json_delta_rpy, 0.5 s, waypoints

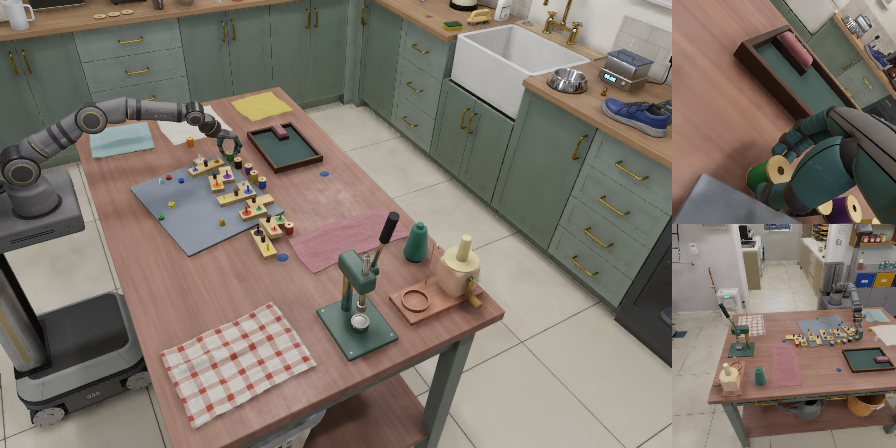R 712 -45 35, 0 0 -100, 100 -4 0, 28, tips 13 19 104, 19 59 105, 5 59 106. Base. Camera 243 -1625 1084, 39 65 -65, 88 -48 4

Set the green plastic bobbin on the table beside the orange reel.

{"arm": {"position": {"x": -24.7, "y": -17.8, "z": 35.4}, "rotation": {"roll": -0.2, "pitch": -0.1, "yaw": 0.1}, "grip": 0.47, "thumb": {"thumb_x": 0.0, "thumb_y": -5.1, "thumb_z": 0.1}, "index": {"index_x": 0.2, "index_y": 4.8, "index_z": 0.0}, "middle": {"middle_x": 0.0, "middle_y": 5.0, "middle_z": -1.0}}, "base": {"forward": -0.1, "left": 0.0, "turn_left": 0.0}}
